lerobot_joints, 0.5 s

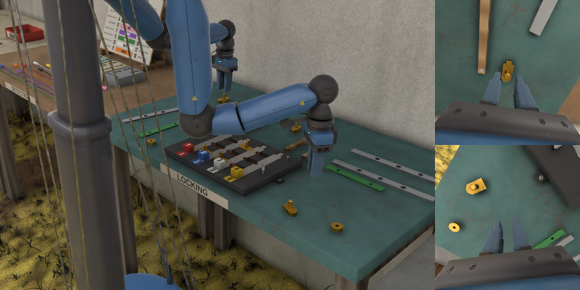R joints 42 -4 115 0 -111 -6, 317 -429 89, 0 1 -100, 59 81 1, 21. L joints 3 35 55 0 -90 -3, 630 244 60, -1 0 -100, 1 100 0, 28. Torso joints 787. Base. Camera -714 -1145 769, 61 65 -44, 73 -69 0
{"right_j1.pos": 42.3, "right_j2.pos": -4.5, "right_j3.pos": 115.0, "right_j4.pos": 0.4, "right_j5.pos": -110.9, "right_j6.pos": -6.3, "right_grip.pos": 23, "left_j1.pos": 2.8, "left_j2.pos": 34.6, "left_j3.pos": 54.9, "left_j4.pos": -0.3, "left_j5.pos": -90.2, "left_j6.pos": -3.1, "left_grip.pos": 30, "t1.pos": 786.7, "forward.pos": 0.0, "left.pos": 0.0, "turn_left.pos": 0.0}

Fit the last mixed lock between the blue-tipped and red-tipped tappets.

{"right_j1.pos": 45.3, "right_j2.pos": -0.9, "right_j3.pos": 111.2, "right_j4.pos": -0.1, "right_j5.pos": -110.2, "right_j6.pos": -3.6, "right_grip.pos": 23, "left_j1.pos": 2.8, "left_j2.pos": 34.6, "left_j3.pos": 53.8, "left_j4.pos": -0.3, "left_j5.pos": -88.5, "left_j6.pos": -3.0, "left_grip.pos": 30, "t1.pos": 786.7, "forward.pos": 0.0, "left.pos": 0.0, "turn_left.pos": 0.0}
